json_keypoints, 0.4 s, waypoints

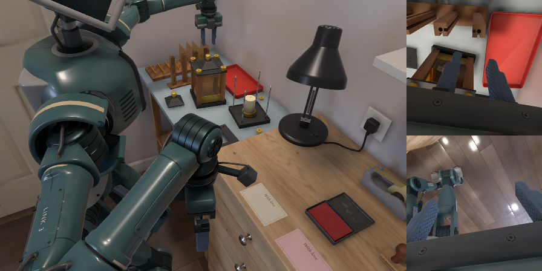R 269 -349 1075, 0 -1 -100, 0 -100 1, 110. L 424 616 983, 1 -1 -100, 99 15 1, 36. Base. Camera 235 -692 1597, 9 74 -67, 99 -13 0
{"right": {"points": [269.2, -348.0, 1195.0, 268.7, -283.6, 1074.7, 268.9, -413.6, 1075.4]}, "left": {"points": [423.5, 617.2, 1103.3, 452.0, 620.5, 983.4, 396.6, 612.1, 983.1]}, "base": [0.0, 0.0, 0.000]}

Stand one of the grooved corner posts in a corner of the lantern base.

{"right": {"points": [269.4, -348.1, 1194.9, 268.8, -283.7, 1074.6, 269.0, -413.7, 1075.3]}, "left": {"points": [419.0, 650.7, 1094.7, 446.4, 658.1, 974.8, 393.8, 639.0, 974.7]}, "base": [0.1, 0.3, 0.000]}
